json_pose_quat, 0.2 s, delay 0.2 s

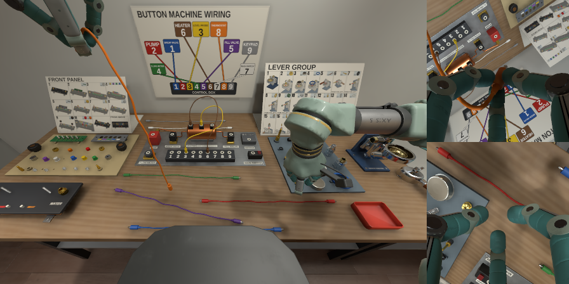R 358 -263 150, 0 -29 -96, 0 96 -29, 24, tips 0 -20 147, 17 10 147, -17 10 147. L 389 210 505, 42 29 -86, -11 96 26, 9, tips 0 14 144, 9 -7 145, -10 -7 145. Base. Head 0 42. Camera 108 0 548, 74 0 -68, 0 -100 0
{"right": {"position": [0.358, -0.263, 0.150], "rotation": [0.000, -0.002, -0.989, 0.148], "gripper": 0.024, "thumb": [0.000, -0.020, 0.147], "index": [0.017, 0.010, 0.147], "middle": [-0.017, 0.010, 0.147]}, "left": {"position": [0.389, 0.210, 0.505], "rotation": [0.220, -0.027, 0.965, 0.143], "gripper": 0.009, "thumb": [0.000, 0.014, 0.144], "index": [0.009, -0.007, 0.145], "middle": [-0.010, -0.007, 0.145]}, "base": [0.000, 0.000, 0.000], "head": [0.001, 0.741]}

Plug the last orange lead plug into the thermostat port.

{"right": {"index": [0.017, 0.010, 0.146]}, "left": {"position": [0.389, 0.209, 0.505], "gripper": 0.000, "thumb": [0.000, 0.009, 0.142], "index": [-0.007, -0.002, 0.135], "middle": [0.005, -0.004, 0.137]}}
